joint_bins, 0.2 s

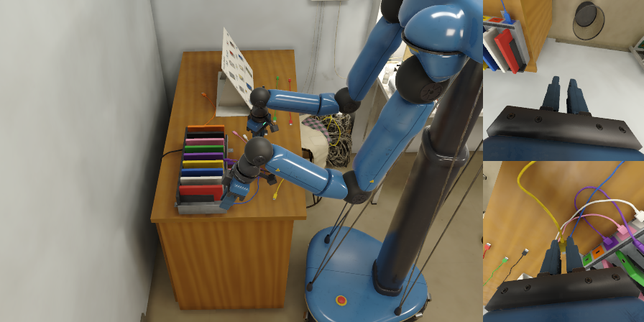R joints -10 11 89 -8 -99 39, 504 -175 871, 3 -13 -99, 51 86 -9, 15. L joints 13 8 117 3 -101 -5, 534 308 1025, 42 5 -91, -12 99 0, 18. Torso joints 762. Base. Camera 342 1067 1915, 13 -72 -68, -99 -17 -1

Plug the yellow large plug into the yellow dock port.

115 133 124 130 132 115 0 128 128 128 128 128 128 48 128 128 128 128
